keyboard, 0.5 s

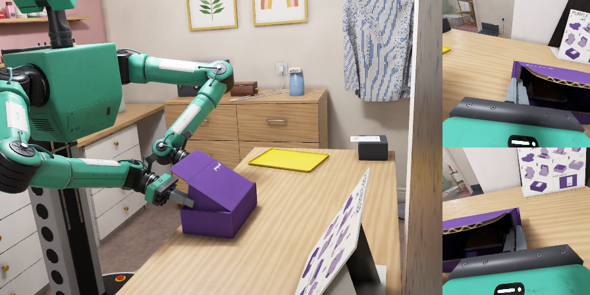R -126 487 1131, 88 35 -33, -35 0 -94, 2. L -49 485 1332, 87 35 -34, -37 1 -93, 2. Base. Camera 586, -2 28 96, 100 8 0

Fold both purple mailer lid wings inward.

R> a1 w1 k1 q1 x2 L> a2 r1 w1 e1 l1 x1
